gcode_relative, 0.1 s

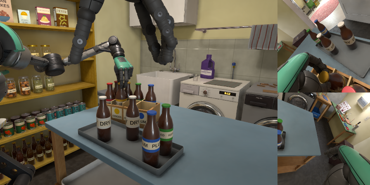R 400 -299 356, 0 0 -100, 100 0 0, 96, tips 15 -12 123, 21 106 124, 4 106 125, -13 107 122, -28 104 102. L 500 305 183, 1 -1 -100, -24 97 -1, 17, tips 15 -30 124, 24 -63 125, 6 -61 125, -10 -43 56, -22 -41 51. Base. Camera 359 -559 368, 25 94 -25, 97 -25 1

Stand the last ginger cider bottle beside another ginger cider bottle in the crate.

T2 G91 G1 X0.3 Y0.2 Z-1.2 A0.0 B0.0 C0.0 S2.4
